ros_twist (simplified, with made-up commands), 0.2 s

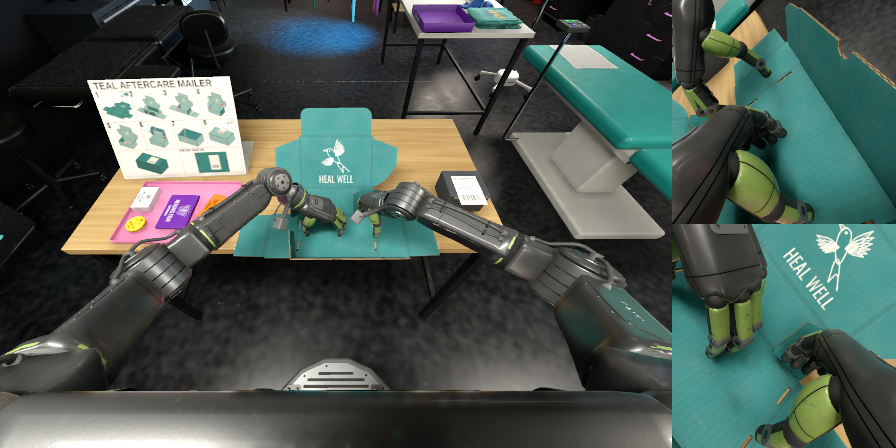R 526 -94 840, 0 -1 -100, 93 37 0, 76, tips 15 1 124, 20 93 126, 4 93 125, -13 93 122, -28 95 107. L 505 36 817, 1 -1 -100, -4 100 -1, 80, tips 16 1 125, 21 -94 125, 4 -93 125, -13 -95 122, -28 -96 107. Base. Head 0 54. Camera 95 0 1430, 58 0 -81, 0 -100 0

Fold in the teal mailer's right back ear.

right_twist: {linear: {x: -0.014, y: -0.072, z: 0.025}, angular: {x: 0.00, y: -0.01, z: 0.68}}
right_gripper: {position: 0.076}
right_thumb: {thumb_x: 0.000, thumb_y: 0.000, thumb_z: 0.000}
right_index: {index_x: 0.000, index_y: 0.000, index_z: 0.000}
right_middle: {middle_x: 0.000, middle_y: 0.000, middle_z: 0.000}
right_ring: {ring_x: 0.000, ring_y: 0.000, ring_z: 0.000}
right_little: {little_x: 0.000, little_y: 0.000, little_z: 0.000}
left_twist: {linear: {x: 0.000, y: 0.000, z: 0.000}, angular: {x: 0.00, y: 0.00, z: 0.00}}
left_gripper: {position: 0.079}
left_thumb: {thumb_x: 0.000, thumb_y: 0.000, thumb_z: 0.000}
left_index: {index_x: 0.000, index_y: 0.000, index_z: 0.000}
left_middle: {middle_x: 0.000, middle_y: 0.000, middle_z: 0.000}
left_ring: {ring_x: 0.000, ring_y: 0.000, ring_z: 0.000}
left_little: {little_x: 0.000, little_y: 0.000, little_z: 0.000}
cmd_vel: {linear: {x: 0.000, y: 0.000}, angular: {z: 0.00}}
head: {pan: 0.00, tilt: 0.00}
